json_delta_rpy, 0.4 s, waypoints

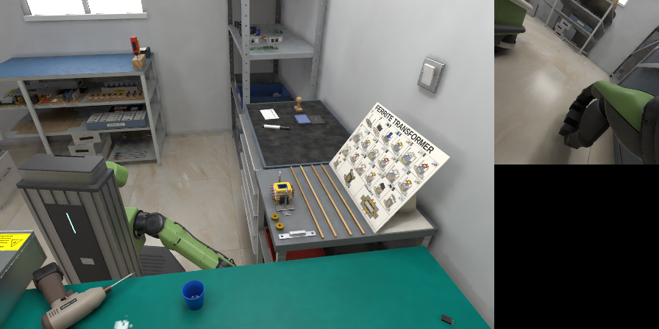R 213 -452 57, 23 12 -97, 85 46 26, 59, tips 15 10 124, 23 84 125, 7 84 125, -11 42 56. Base. Camera -861 -653 1519, 84 8 -54, 9 -100 -1

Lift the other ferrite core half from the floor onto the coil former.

{"arm": {"position": {"x": 21.5, "y": 15.5, "z": 11.3}, "rotation": {"roll": -6.3, "pitch": -9.7, "yaw": 10.0}, "grip": 0.46, "thumb": {"thumb_x": 4.0, "thumb_y": 36.0, "thumb_z": -8.0}, "index": {"index_x": -0.9, "index_y": -18.5, "index_z": -2.3}, "middle": {"middle_x": -1.1, "middle_y": -18.7, "middle_z": -4.1}, "ring": {"ring_x": 0.0, "ring_y": 1.0, "ring_z": 0.0}}}
